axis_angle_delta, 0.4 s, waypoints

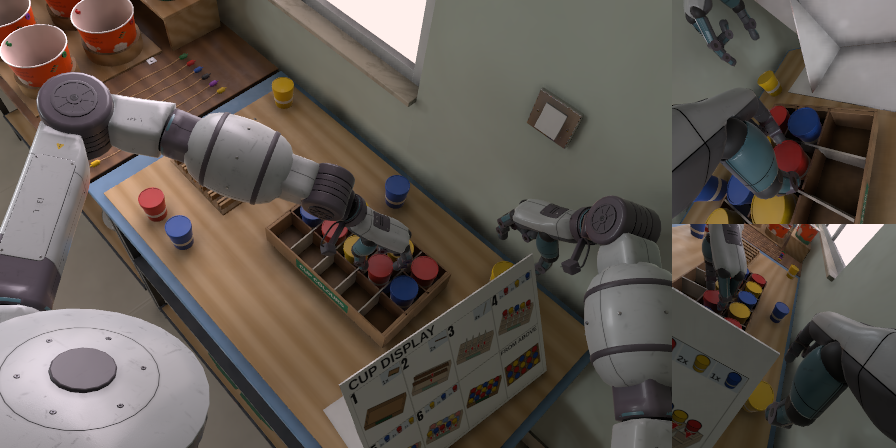R 814 -346 177, 1 0 -100, 44 90 1, 48, tips 21 11 153, 22 105 155, 9 54 93. L 699 -105 89, 0 0 -100, -48 88 0, 31, tips 22 -22 153, 22 -92 154, 9 -55 82. Camera 112 -285 1169, 49 24 -84, 48 -88 2

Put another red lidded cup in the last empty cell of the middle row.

right position: 0.0 0.0 0.4; rotation: -0.23 0.23 -0.94 0.1; gripper: 4.9; thumb: 0.0 0.0 0.0; index: 0.0 0.0 0.0; middle: 0.0 0.0 0.0
left position: 0.0 0.0 -1.0; rotation: -0.34 -0.86 0.38 0.1; gripper: 1.7; thumb: 0.0 -0.5 -0.1; index: 0.1 0.5 -0.1; middle: 0.0 0.0 0.1
